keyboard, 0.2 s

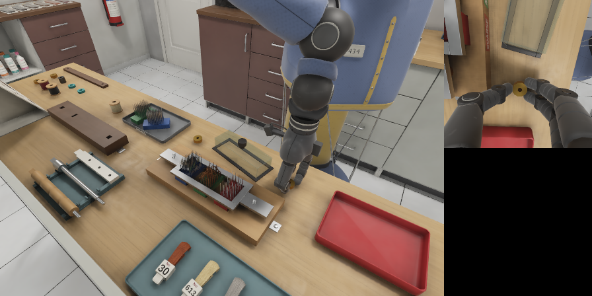R 170 489 421, 1 100 0, 60 0 80, 21, tips 0 -21 176, 15 22 178, -15 23 178. Base. Camera 512, -1 66 75, 100 1 0

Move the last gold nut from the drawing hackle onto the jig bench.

> r10 z5 thumb 0 -4 0 index 0 3 0 middle 0 3 0
